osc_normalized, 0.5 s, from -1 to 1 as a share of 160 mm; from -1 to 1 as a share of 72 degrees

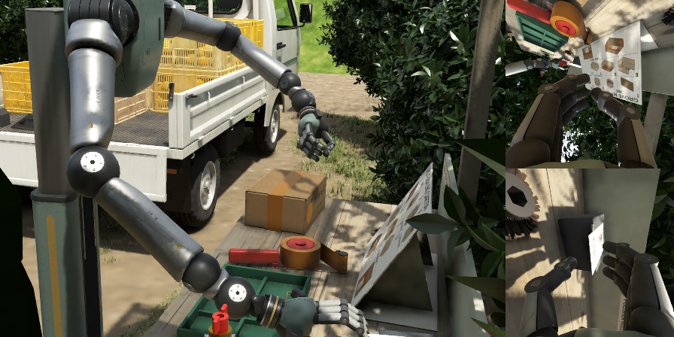R 626 -551 79, 95 -4 -31, 31 -2 95, 40, tips 0 -29 145, 23 28 146, 0 28 146, -23 28 146. L 590 165 253, 24 -85 -47, 92 36 -17, 3, tips 0 11 145, 23 -9 147, 0 -10 147, -23 -9 147. Base. Camera 488 -1512 683, -6 96 -28, 100 7 3

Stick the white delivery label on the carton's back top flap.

[0.118, -0.002, 0.005, 0.001, 0.001, 0.007, 0.62, 0.000, 0.040, 0.000, 0.000, -0.031, 0.000, 0.000, -0.034, 0.000, 0.000, -0.033, 0.000, 0.001, 0.000, 0.000, 0.000, 0.000, 0.000, 0.95, 0.000, 0.000, 0.000, 0.000, 0.000, 0.000, 0.000, 0.000, 0.000, 0.000, 0.000, 0.000, 0.000, 0.000, 0.000]
